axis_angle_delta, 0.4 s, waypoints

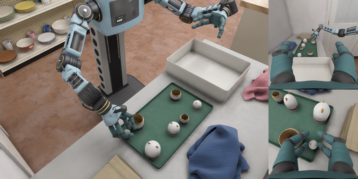R 646 -398 853, 56 33 -76, 51 -86 0, 17, tips 19 -17 131, 19 17 131, -19 19 132, -19 -20 131. L 545 152 1054, 14 -99 -7, -99 -14 -3, 112, tips 19 66 131, 19 -66 131, -19 -66 131, -19 66 131. Camera 1036 -665 1589, -55 42 -72, 63 78 -2

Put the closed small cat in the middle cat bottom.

right position: 0.2 0.6 4.1; rotation: 0.01 0.01 -1.00 2.5; gripper: 1.9; thumb: 0.0 -0.1 0.0; index: 0.0 0.1 0.0; middle: 0.0 -0.3 -0.1; ring: 0.0 0.4 0.0
left position: 0.0 0.0 0.0; rotation: -0.63 -0.77 0.08 0.1
